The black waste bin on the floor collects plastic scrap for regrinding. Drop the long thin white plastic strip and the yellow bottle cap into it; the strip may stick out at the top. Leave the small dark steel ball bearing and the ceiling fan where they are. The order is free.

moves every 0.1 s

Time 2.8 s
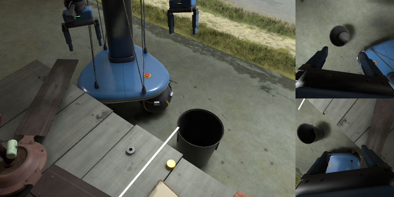C547 R446628432509598481403504474094e412597513 L538636466509592463415527546094e505589563

L500500500500500500460
R505494496499500500500 L499502491499501501460
R512484489497500499500 L498505478498502503460
R519474482495500498500 L498509464498503505500
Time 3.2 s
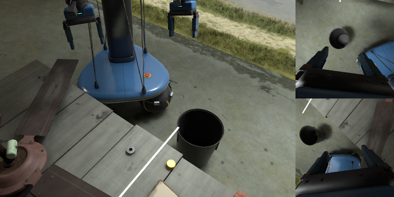C547 R449624428510597478403504474094e413597510 L538637460506592461415525547084e507590559

R525467477494499498500 L497512453497504507460
R529463474494499497500 L497513447497504508500
R529463474494500497500 L497513446497504508500
R528462474493500497500 L496513447497505508500
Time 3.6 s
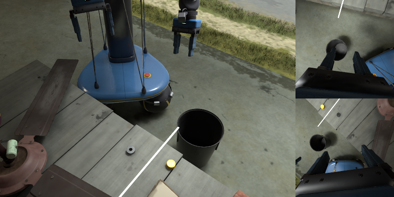C547 R461608417513594469404505473094e420595497 L536644437492590458416517551052e514596540

R528462475493500497500 L496512448497505508500
R529461475493500497500 L496511447497504508500
R529461475493499498500 L496512447497504508500
R529461475493499497500 L496512447498504508500
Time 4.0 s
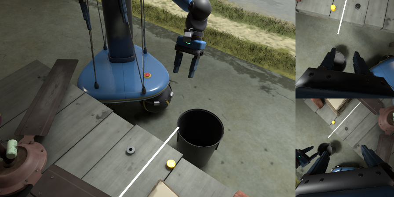C547 R472593407517590460404505472094e430590484 L534649416480587456418510556052e521596518

R528462475493500497500 L496511447498504508500
R526463477493500497500 L496510449498504507500
R524466479494500498500 L497509454498503506500
R520472483495500498500 L497506463498502505500
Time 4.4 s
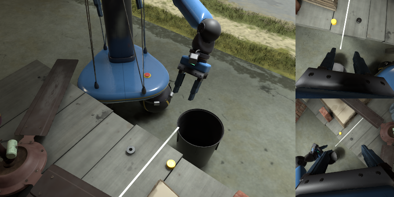C547 R485575396520585451404506471094e440582473 L532654392467583455420502561052e528591496

R515479488496500498500 L498504473499502504500
R508487493 L499503484499501502500
R503494497
hold
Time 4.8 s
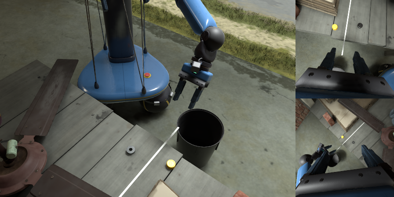C547 R488571393521583449404507471094e443578469 L532655386465582455421500562052e531586487

hold
hold
R500502500 L500502500
R500508500e499509501 L500508500e500508500
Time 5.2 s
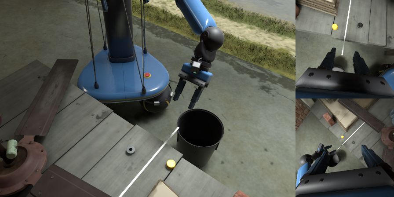C547 R488571393521583448404507471094e443579469 L532656386465582455421500562052e530586487

R500516501e500517501 L499515500e500517500
R500522501e499522502 L500522500e500521499
R500525500e498523503 L500525500e501519498
R500523500e498522502 L500522500e501519499
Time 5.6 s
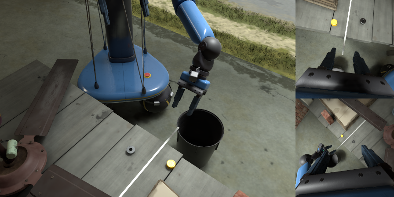C547 R488582393521583449404507471094e442587470 L532666386465582455421500562052e531594486

R500519500e500520500 L500518500e500520500
R500518500e500520500 L500519500e500520500
R500519500e500520500 L500520501e500520500
R500520500e499521501 L500519500e500520500
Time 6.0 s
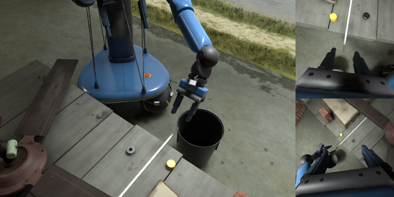C547 R488590393521583448404507471094e442596470 L532674386465582455421500562052e531603486

R500519500e500520500 L500518500e500520500
R500515500e501519499 L500516500e500520501
R500509501e502515497 L500510500e500518502
hold
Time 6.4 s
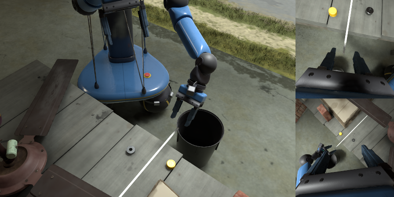C547 R488596393521583449404507471094e443604469 L532680386465582455421500562052e530611487

hold
hold
hold
hold
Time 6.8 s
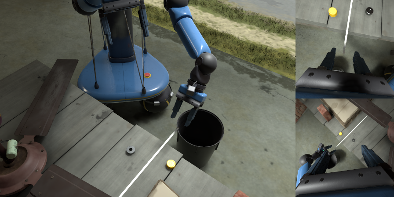C547 R488596393521583448404507471094e443604469 L532680386465582455421500562052e530612487

L496510496
L493520491
L492524488500501500500
L492522488500501500478
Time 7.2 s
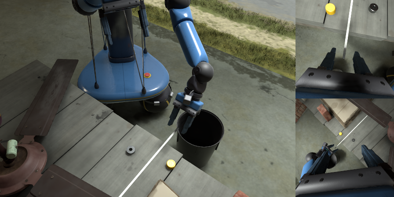C547 R488596393521583449404507471094e443604469 L529689382464582455422500562052e531608480

L493517491500500500500
L495511495
L498505498
hold
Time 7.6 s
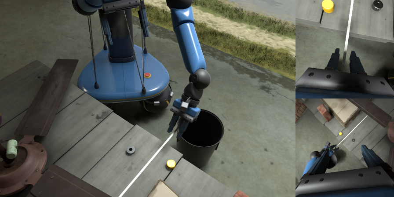C547 R488596393521583449404507471094e443604469 L527693380464582455422500562029e532603472

hold
L500500500500500500470
hold
hold
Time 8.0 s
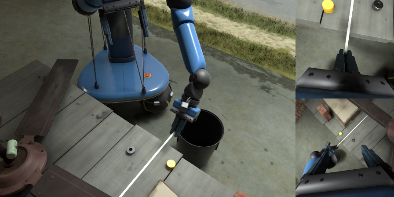C547 R488596393521583449404507471094e443604469 L527693380464582455422500562010e532602472

hold
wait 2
L507490507500502499500
L516480515499505498500
R500499500499500500500 L525473523499506497500
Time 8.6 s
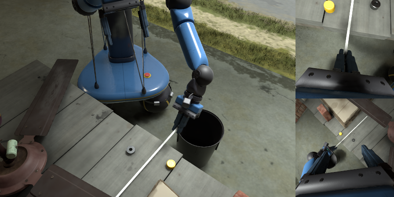C547 R488596393521583449404507471094e443604469 L530689383464582456424502565010e532607479

L532469527500506496500
L535470529501506496500
L537472529502506496500
L538473530502505496500
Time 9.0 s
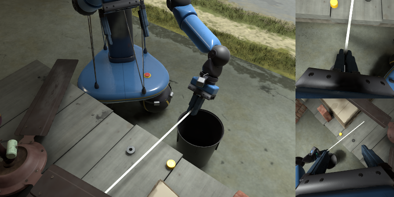C547 R488596393521583448404507471094e443604469 L545676395465585459430506571010e534613491

L538473530502505496500
R500500501 L538473530502505495500
L539474531502505495500
L539475532502505495500
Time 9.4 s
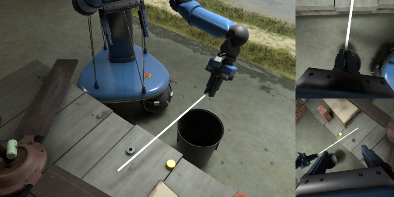C547 R488596393521583448404507471094e443604470 L560665406468587463435508575010e538615497

L539475532501505495500
L539476532501505494500
L540476532502505493500
L540476533503506492500
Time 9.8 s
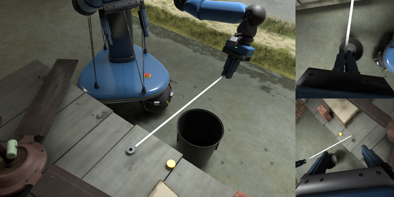C547 R488596393521583448404507471094e443604470 L579653422474591467442513581010e542615500

L540478533504506490500
L540480534506505488500
L538481533507504486500
L531485527509504484500
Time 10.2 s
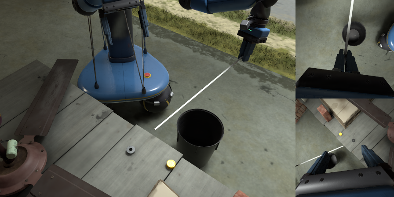C547 R488596393521583448404507471094e443604470 L596645437488596476451516586010e547614502

L522490520510503484500
L514494513511501484500
L508497508512500484500
L503499504512499485500
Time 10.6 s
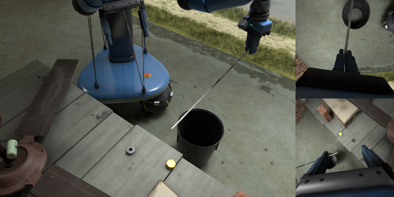C547 R488596393521583448404506471094e443604470 L603642443512599492457513589010e545614501

L500499502512498485500
L497499500512498485500
L495499499512498486500
L495497500512498487500
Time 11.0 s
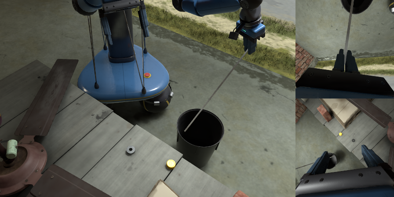C547 R488596393521583448404506471094e443604470 L603642444531595508457507590010e539615498

L495496500511498489500
L496495501508499492500
L497495502506499494500
hold
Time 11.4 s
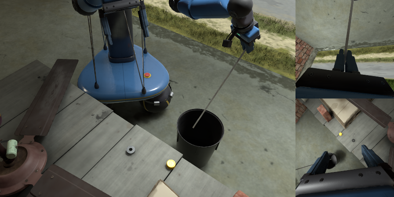C547 R488596393521583448404506471094e443604470 L601640444546586523455500589010e536615496

hold
L500499500
hold
hold
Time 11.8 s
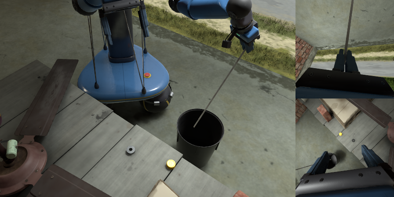C547 R488596393521583448404507471094e443604470 L600639444546586523455500589010e536615496

R500502500 L500502500
R500506500e500506500 L500506500e500506500
R500510500e500511499 L500510500e500512500
R500514500e500515499 L500514500e500516500
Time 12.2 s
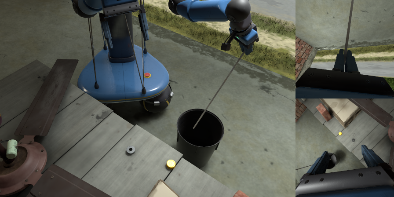C547 R488600393521583448404507471094e443607470 L600643444546586523455500589010e536617496

R500517500e500518499 L500517500e500518500
R500521500e499521500 L500521501e499521501
R500524500e498522501 L500524500e499522501
R500525500e498522502 L500525500e499521501
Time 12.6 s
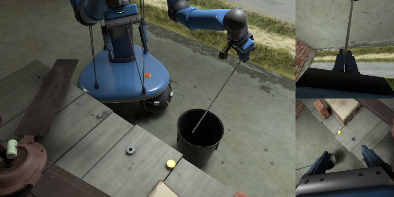C547 R488610393521583448404507471094e443616470 L601653444546586523455500589010e536626496

R500523501e498522502 L500523500e499521501
R500521501e499521500 L500521500e499520500
R500520500e500520500 L500520500e500520500
R500518500e500519499 L500518500e500520500
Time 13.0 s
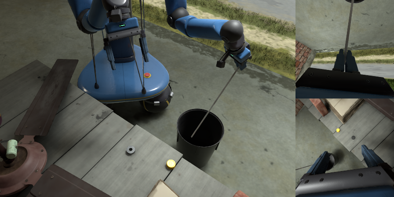C547 R488619393521583448404506471094e442625471 L601663444546586523455500589010e536635497

R499519500e500520499 L500519500e500520500
R500519500e500520499 L500519500e500521500
R500520500e500520499 L499520500e500521500
R500521500e500521500 L500521500e499521501
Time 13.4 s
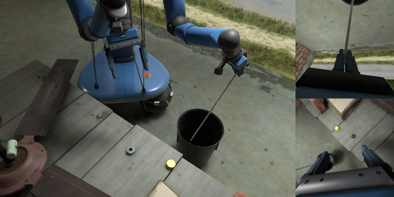C547 R488628393521583448404507471094e442634470 L600671444546586523455500589010e536644496

R500521500e500521500 L500520501e500521500
R500521500e500521500 L500521501e500521500
R500519501e500520499 L500520500e500521500
R500520501e500520500 L500520500e500521500
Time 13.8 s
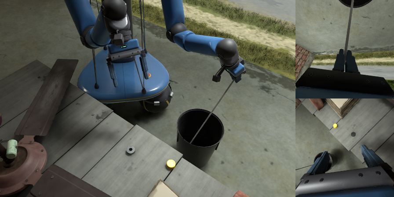C547 R488637393521583448404507471094e442643470 L601681444546586523455500589010e536653497

R500520500e500520499 L500519500e500521500
R500520500e500520499 L500520500e500521500
R500520500e500520500 L500521500e500521500
R500521500e499521500 L500521500e500520500
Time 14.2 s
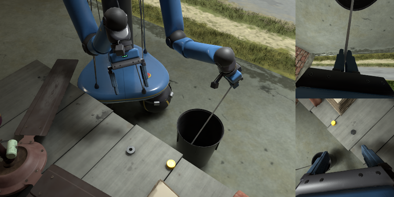C547 R488646393521583448404507471094e443652470 L601690444546586523455500589010e536663497

R499520500e499520500 L500520500e500520500
R499519500e500520499 L500519500e500520500
R500519500e500520499 L500519500e500520500
R500520500e500520500 L500519500e500520500
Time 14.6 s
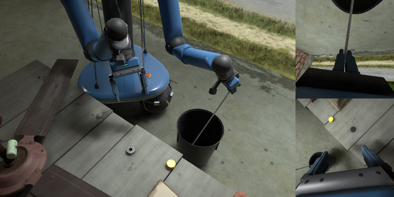C547 R488655393521583448404507471094e442661470 L601699444546586523455500589010e536672497

R500519501e500520500 L500519500e500520500
R500519501e500520500 L500519500e500520500
R500520500e500520499 L500520500e500520500
R500518500e501519499 L500518500e500520500
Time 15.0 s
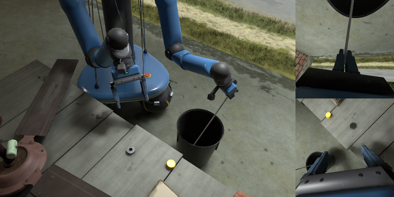C547 R488664393521583448404507471094e442670470 L601708444546586523455500589010e536680496

R500514500e502518497 L499514500e500520499
R500510500e502513497 L500510500e500515499
R500506500e500507499 L500506500e500508499
R500502500
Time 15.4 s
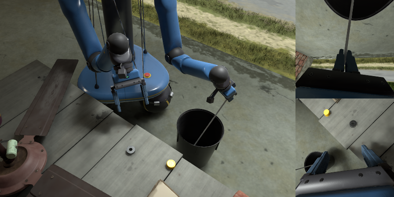C547 R488668393521583448404507471094e443676469 L600711444546586523455500589010e536687496

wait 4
L500500500500500500522
hold
hold
hold
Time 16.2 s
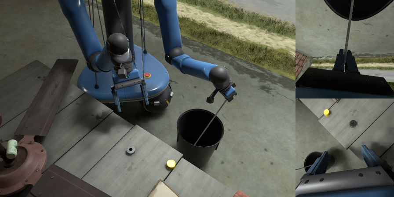C547 R488668393521583448404507471094e443676470 L600711444546586523455500589012e536687496

hold
hold
hold
hold
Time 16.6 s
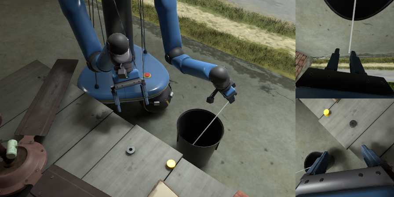C547 R488668393521583448404507471094e443676470 L600711444546586523455500589032e536687496

L499498499499500500532
L497493496495499499500
L492488490490498499500
L485485480486496501500
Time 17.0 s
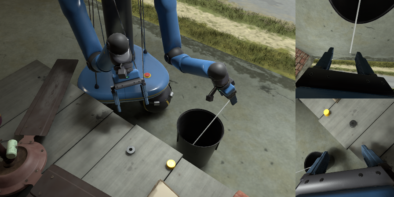C547 R488668393521583448404507471094e443676470 L598708441546587515453510588064e535687497

L479485470484494502500
L473487462483493503500
L469490458484493505500
L467490457485493506500
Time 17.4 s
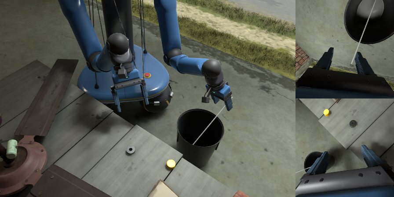C547 R488668393521583448404506471094e443676470 L586702424540592498443527577064e534685492

L466489457485493507500
L465488458486492509500
L465485459487492511500
L465483460487493511500
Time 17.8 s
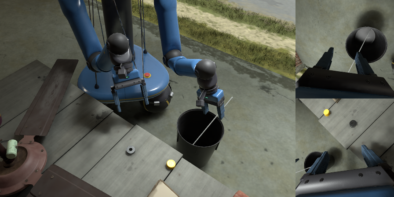C547 R488668393521583448404506471094e443676470 L570696405528594483430533563064e533681483

L465482462487492511500
L465481463488492512500
L466480464489492513500
L466480464489492513500
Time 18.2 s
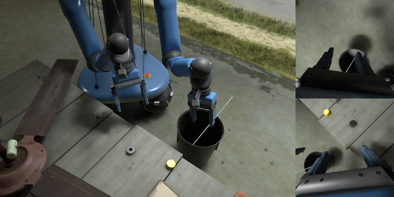C547 R488668393521583448404506471094e443676470 L554688389514594469417528548064e531676474

L466480463489492513500
L465481462489492513500
L465482461489492513500
L464483460490492513500
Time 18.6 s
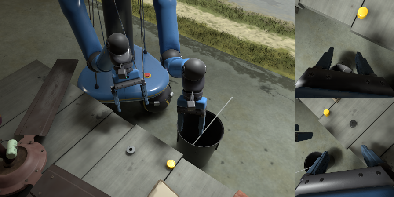C547 R488668393521583448404506471094e443676470 L539680372501590456407517533064e528670467

L465484460491492513500
L468485463492493512500
L473486469493494511500
L480488478494495508500
